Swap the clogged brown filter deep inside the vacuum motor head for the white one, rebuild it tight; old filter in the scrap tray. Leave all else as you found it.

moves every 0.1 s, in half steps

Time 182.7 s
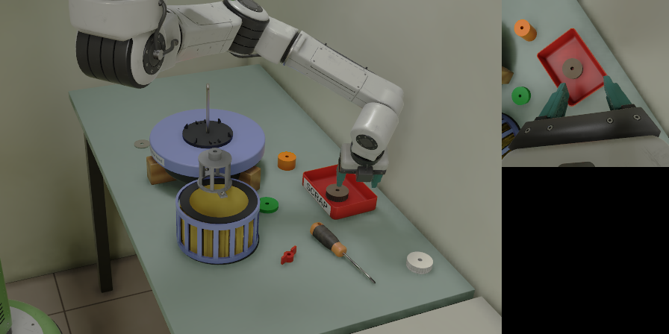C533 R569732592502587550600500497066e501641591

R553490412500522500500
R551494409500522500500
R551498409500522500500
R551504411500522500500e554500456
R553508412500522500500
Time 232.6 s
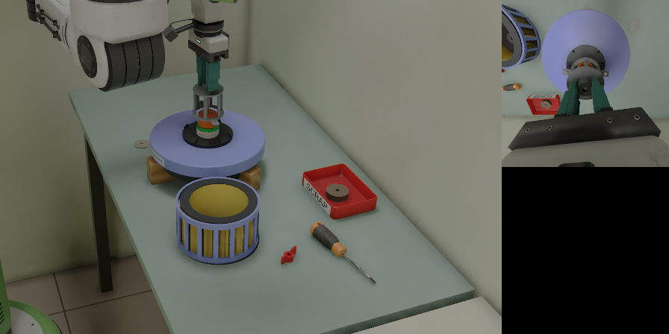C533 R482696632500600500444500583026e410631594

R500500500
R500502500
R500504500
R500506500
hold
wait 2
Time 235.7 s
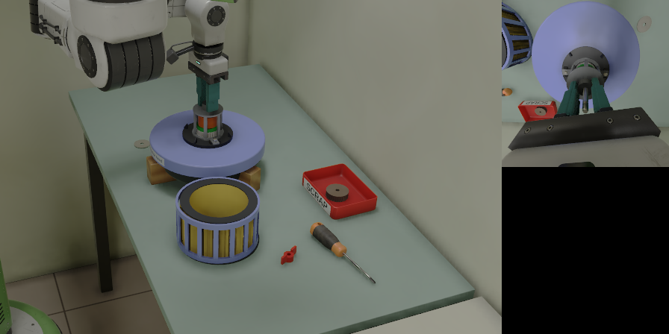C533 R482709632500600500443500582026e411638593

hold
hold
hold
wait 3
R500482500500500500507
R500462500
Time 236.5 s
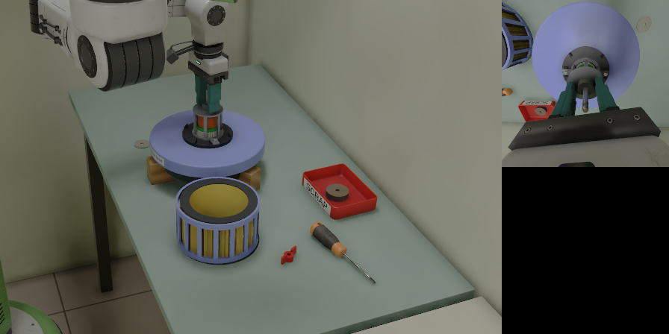C533 R482708632500600500443500582038e410638593

R500436500
R501418498
R507424492499494502500e500454506
R519444479496486505500e515460513
R539472456493470508500
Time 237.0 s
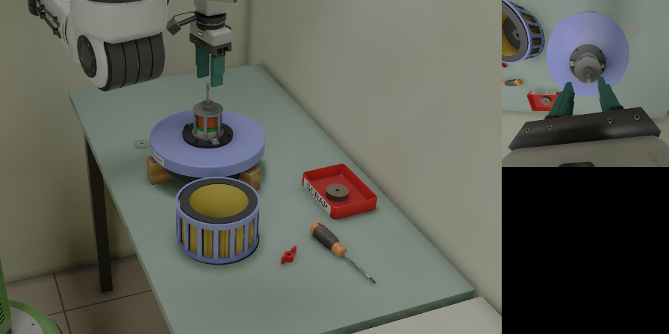C533 R484690630499600499439500579045e411627595

R558496436488456511500
R568516425486450510500
R570528423486450510500e560522523
R570534423484450510500
R569536425483448507500
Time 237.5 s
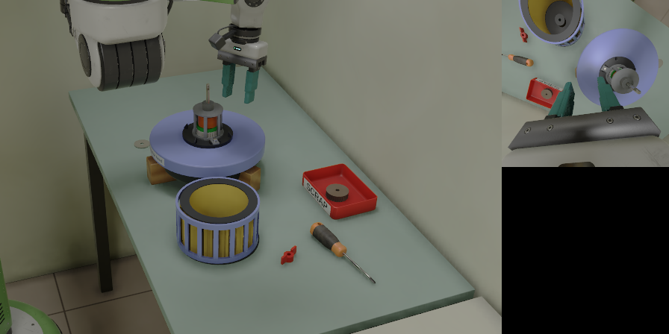C533 R502694611493599485411500545045e426632601

R569542425484448505500
R569542427484450503500
R569546427484452503500e540550498
R568548429483452501500e538552493
R570550432484452499500
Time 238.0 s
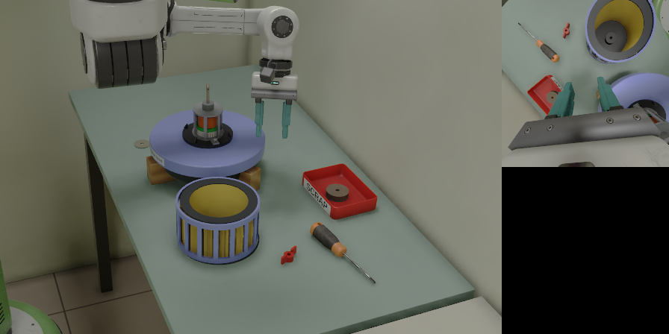C533 R520706591500595468400500500045e438646601

R570552432484454497500
R567554433487454496500
R566558437487454496500
R563562440485458493500e517564472
R560568443487460494500
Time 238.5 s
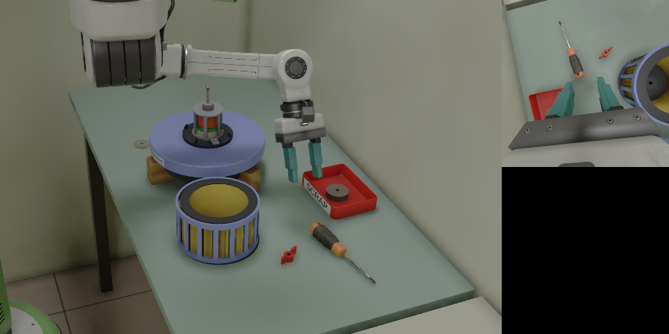C533 R538721574518589459409500459045e445664595

R548572454491468495500
R535574467494476494500
R520560483497486497500
R506540495
R499520502
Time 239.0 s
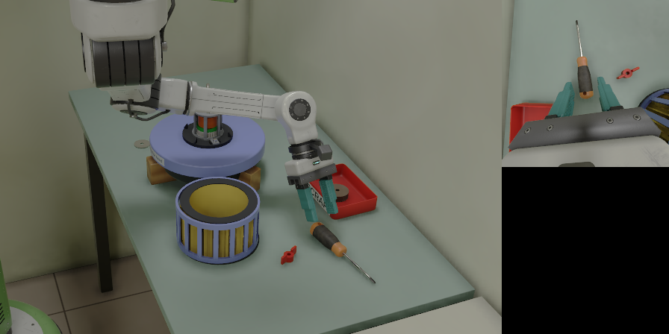C533 R546738566528587459418499443045e448676588

hold
hold
hold
hold
R502514501500502500500
R504528501e508506496
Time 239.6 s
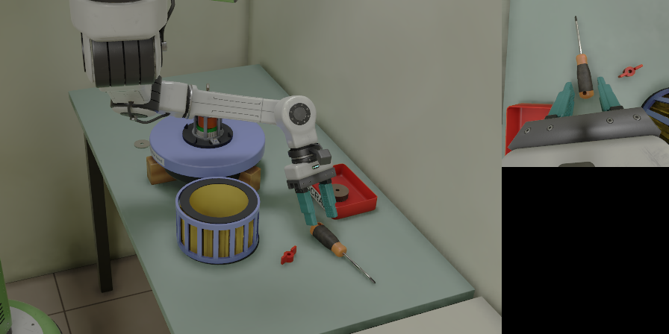C533 R546741566528587458417500444045e448677587

R502542501500502500500e509512492
R500548500e508516488
R500540500
R500524500
R500510500
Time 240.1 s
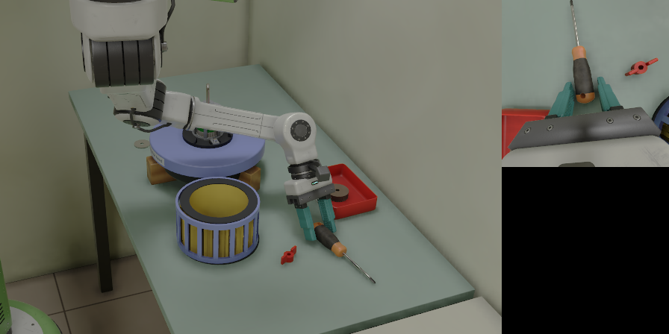C533 R547750566528587458417500444045e450680584

hold
hold
hold
Re498514487
Re496530474
Re496536465
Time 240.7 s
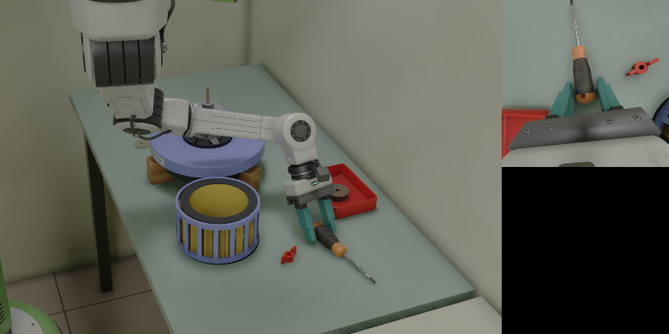C533 R547750567528587458417500444045e450684582

Re499532468
hold
hold
hold
R500500500500500500476
hold
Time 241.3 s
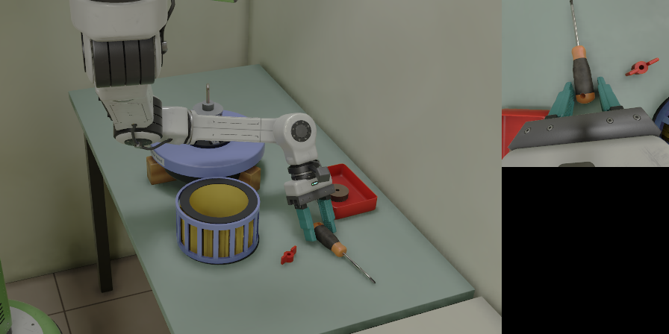C533 R547750566528587458417500444045e450688578

hold
hold
hold
hold
R500492500
R500476500502502501500
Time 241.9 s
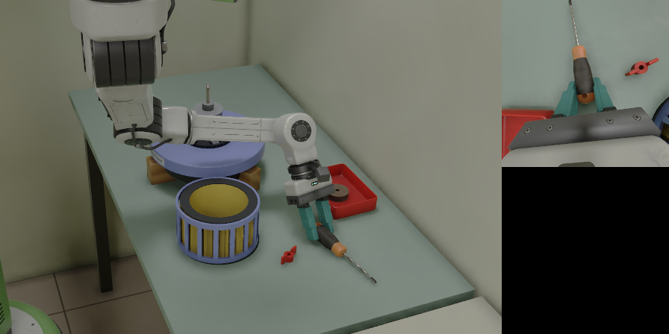C533 R547750566528587458417500444032e450687578

R505456504509504505500
R513436504524506516500
R520424504537510524500
R524420505544516526500
R525422508547520525500
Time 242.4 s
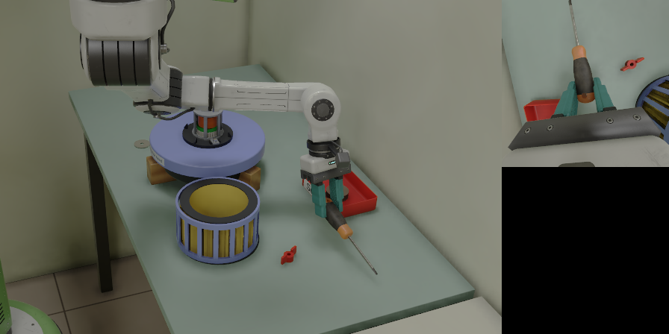C533 R550733568511597480413500451032e462673590

R525426508547522523500e603408539
R525432508548524521500e604410524
R525440508548528519500e600418508
R527450506550530515500e594428496
R527456508550532514500e588434488
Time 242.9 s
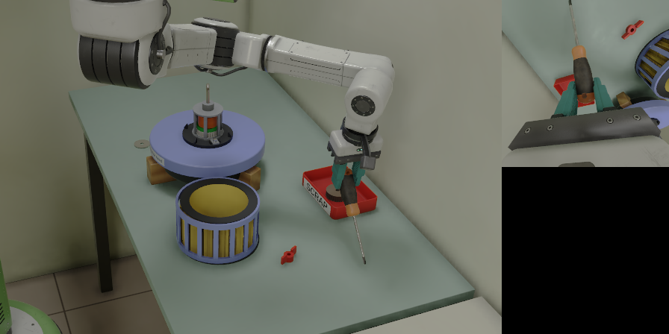C533 R557716570494596526404501474032e489651594

R527464508550532509500e579442481
R527472506550534507500e577438476
R527480506551536503500e576432471
R527488506550536501500
R524494505543534497500
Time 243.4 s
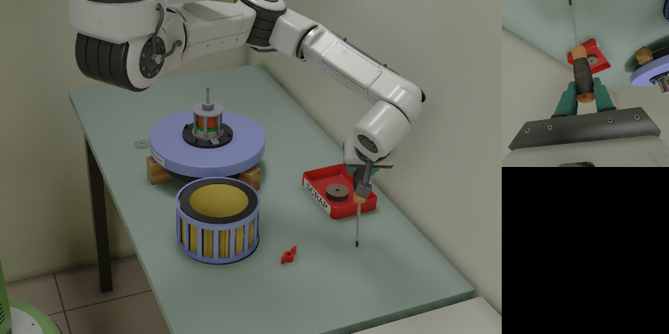C533 R565709572504573568400500506032e509635588

R518498503533526496500e527498479
R512498502521516498500
R506500500509508499500
hold
R497500501500500500500
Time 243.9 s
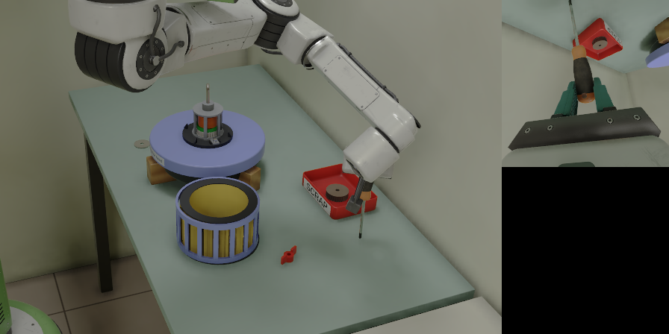C533 R568709572516560578402501520032e513634585

hold
R500502500500500500507
R500506500
R500510500
R500500500
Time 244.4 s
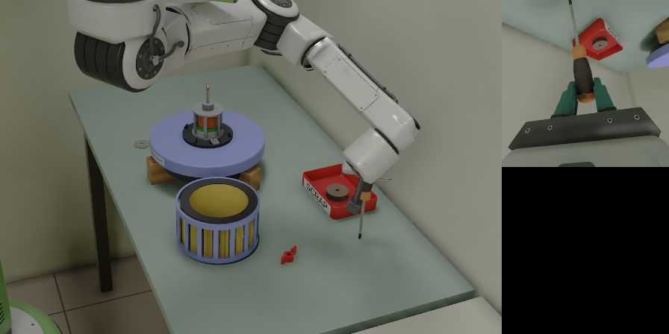C533 R568709572516560578402501520032e513635584

hold
hold
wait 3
R499504497497500501500
R499508497493500502500
R497512495484500503500
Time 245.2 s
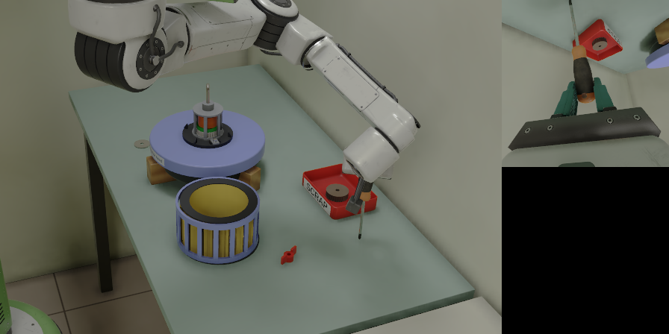C533 R568710572516561577402501520032e513635585

R498516493475500505507
R497518489464500508500
R496522486455502509500
R495524488448502511500e446510533
R495524488443500514500
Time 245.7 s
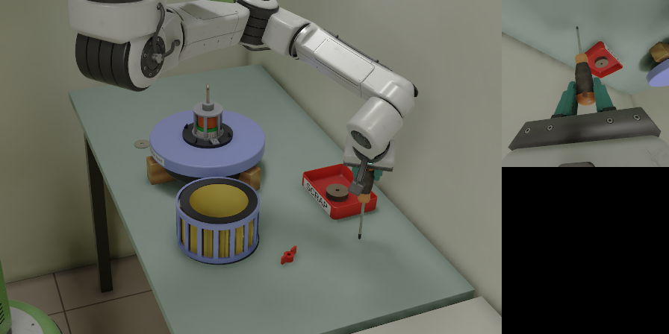C533 R567711570512583554402501520032e503636591

R497518491441500513500
R495516490441500513500
R497514491444500512500
R497512491451500510500
R497510495467502506500e480522502
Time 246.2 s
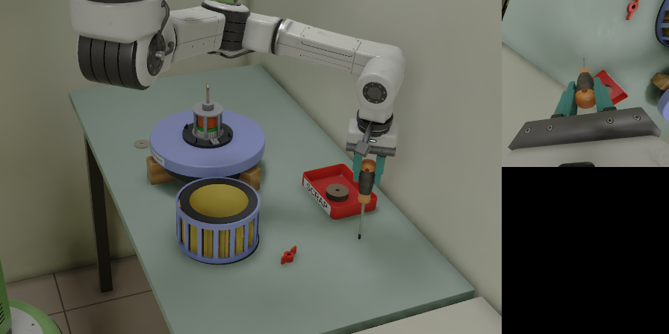C533 R567713567503600509402501519032e491644596

R497510497482502505500
R497510497490500505500
hold
hold
R495508488
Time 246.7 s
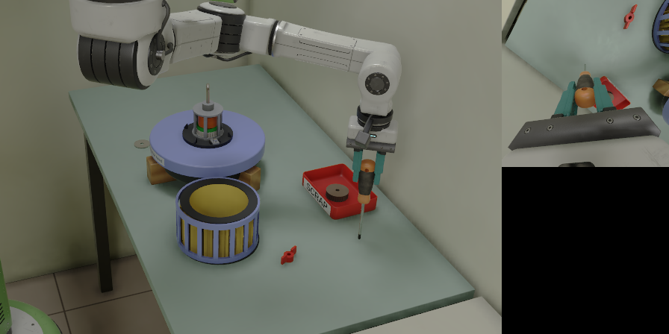C533 R567713567501600500402501520032e489645596

R494508479
R493508475
R493508475
R495506484
hold
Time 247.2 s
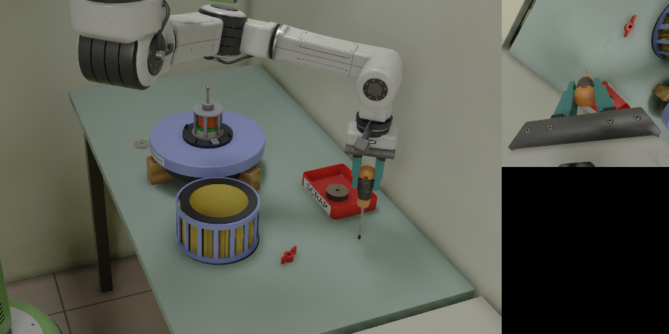C533 R566714562501600500402501520032e490646595

hold
R500506506
R502506515
R502508520
R502510520
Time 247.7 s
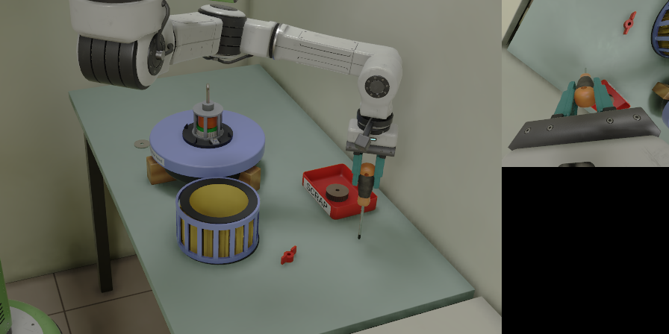C533 R566714565500600499402501520032e490646596

R500510513
hold
hold
R497510501502500501490
R497508501
R498496499
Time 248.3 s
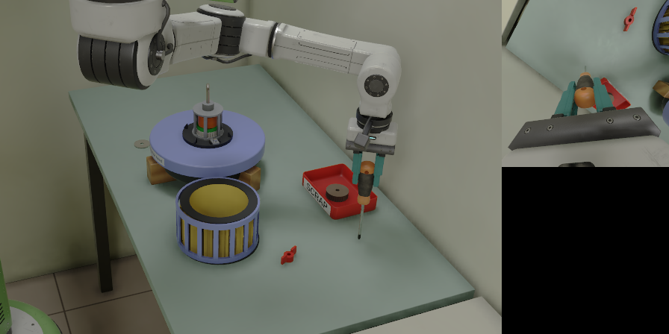C533 R566714566501600500402501520031e489646596

R495480503
R481458515499496502500e483470516
R459444531500494500500
R440442546500492500500
R427446553500490500500
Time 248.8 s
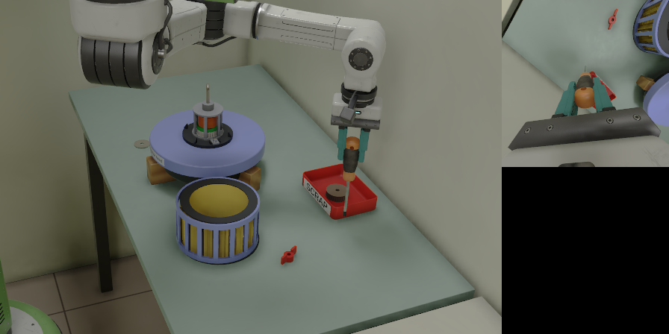C533 R556702573501600500401501515030e481640601

R421450559499488502500
R418454560499488502500e410472520
R418458560500488500500e407470515
R418458560500490500500e407474509
R418460560500490500500e407480502
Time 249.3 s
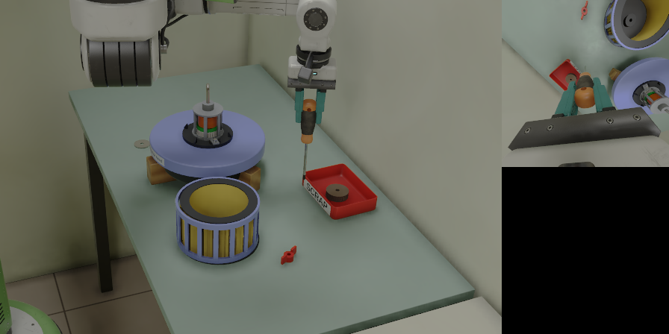C533 R534690590501600500400501505030e456633605

R416462560499488502500e406476498
R416466562499488502500e410476493
R418466562500488500500e414478488
R416466562500488500500e413478483
R418470560500488500500
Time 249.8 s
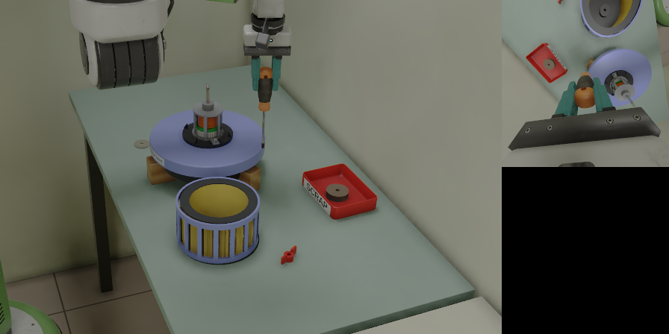C533 R512680606501600500400501493030e431628603

R429476553500490500500
R445486542499492502500
R468502523
R489516509
R497514501
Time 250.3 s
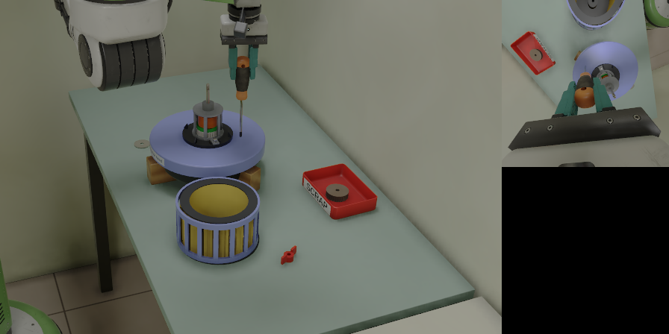C533 R502680614500600499401500489030e421627600

hold
hold
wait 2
R500498506496496499500
R499496510492488498500
R492494504494462498500e490496497
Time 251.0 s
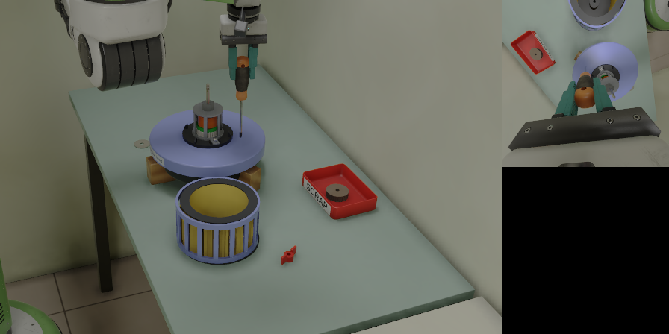C533 R501680615501600497401500485030e421628600

R484492497498432499500
R460494502500410500500
R440498511500400500500
R440502523500402500500e451502474
R456506532499412502500e468502482
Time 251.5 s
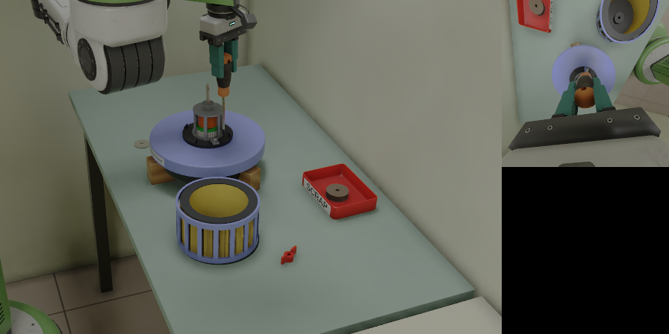C533 R491679617504600498441500419030e410629595

R475516526499430502500e483510488
R493526510500450500500e492518493
R499522502500474500500e495514496
R500512500500492500500e500504500
R500506500
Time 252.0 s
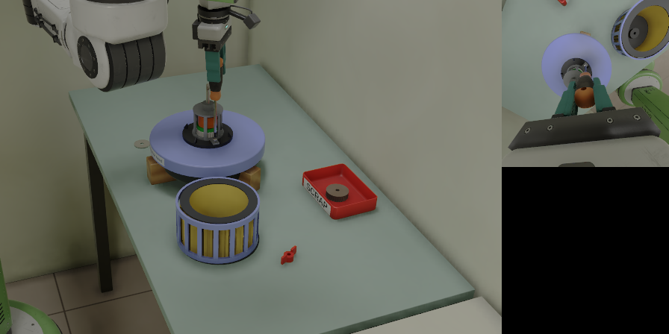C533 R487684620504600499477500403030e408631593

R500508500500500500500
R500508500
R500508500500508500500
R498504499500548500500
R499504497500590500500e500498500
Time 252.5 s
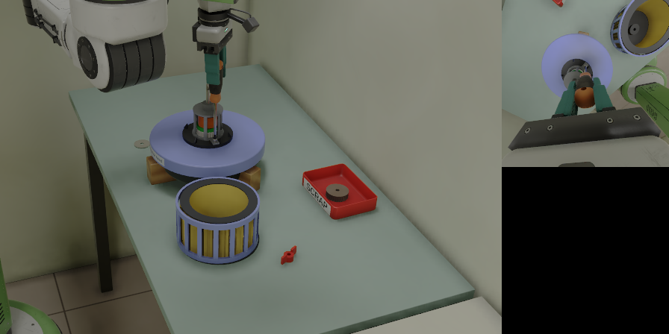C533 R487685620504600498463500407030e408632593

R496504499500612500500
R498504499500616500500e501492503
R498504499500616500500
R498504499502618501500e503490503
R497504501501618498500
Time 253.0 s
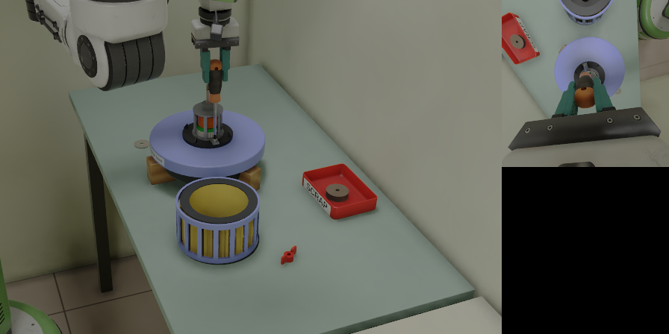C533 R487685620501600496401500485030e409630594

R497504501500618500500e501490503
R499504502502618501500
R499504502500616500500e501490503
R499504502501616498500
R499504502501618498500e503486503
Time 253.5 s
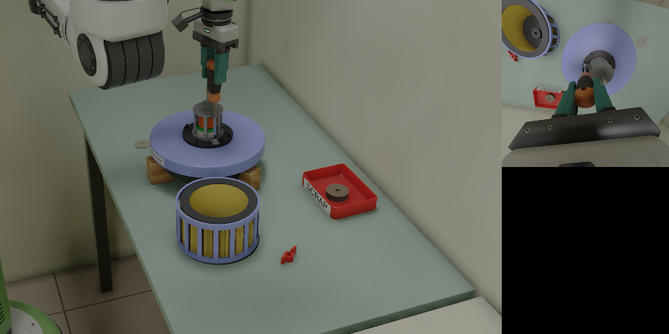C533 R486685621497600497439500579030e410627595

R501504503500618500500
R501504503500618500500
R501504503501618498500e499494497
R502504501501616498500
R504504501500616500500
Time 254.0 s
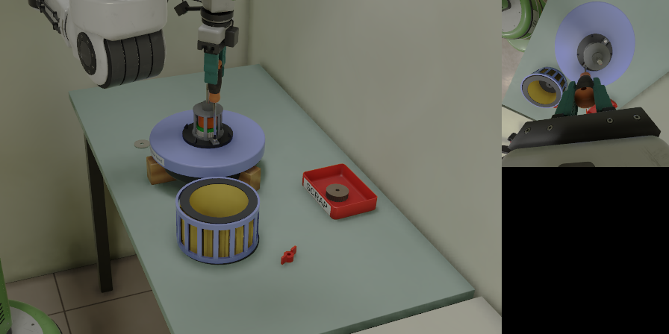C533 R486685622497600501541500591030e410624595

R504504501500616500500e494498498
R504504501500616500500
R503504499501616498500e491498495
R503504499501616498500
R503504499500608500500e494496498
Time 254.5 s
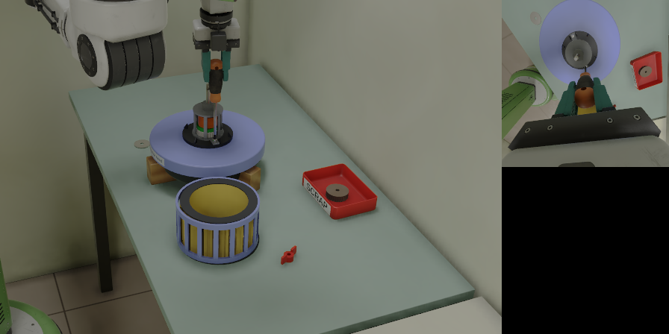C533 R487685622500600504600500507030e409624594

R503504499500568500500
R501504498500526500500
hold
hold
R500496500
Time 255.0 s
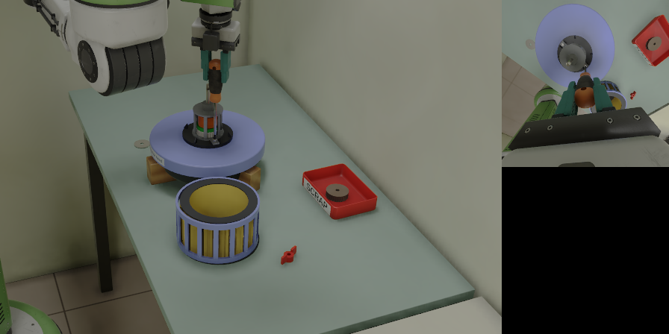C533 R487685622501600504597500477030e408623594

R500492500500492500500
R500492500500452500500
R498496499500410500500e505496504
R498498499500388500500
R498498499500384500500e507496504
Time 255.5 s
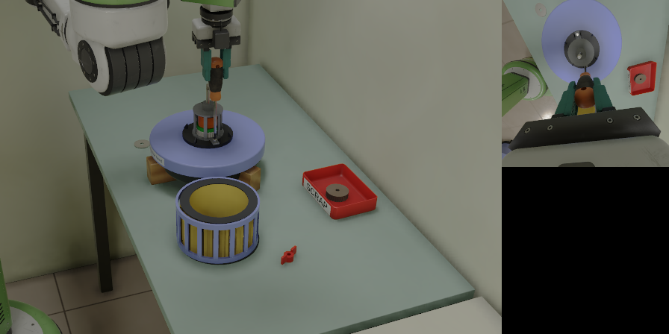C533 R487684622499600504591500542030e409623594

R498498499499386502500
R496498499499386502500
R496500499500384500500e503500503
R498500499500384500500
R499500497500384500500
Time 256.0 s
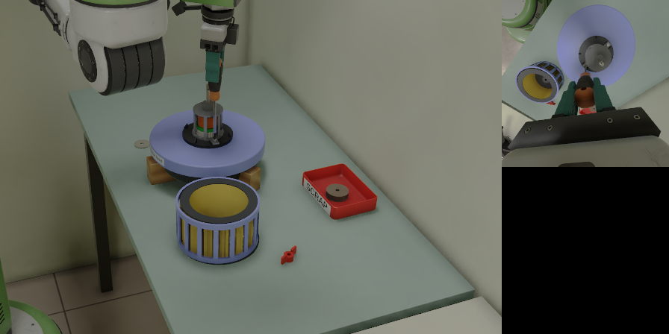C533 R486684621496600500507500600030e410623595

R499500496500384500500e500504500
R499498497500386500500
R501498498500386500500e500500500
R501500496498384499500
R501500498498384499500e496502499
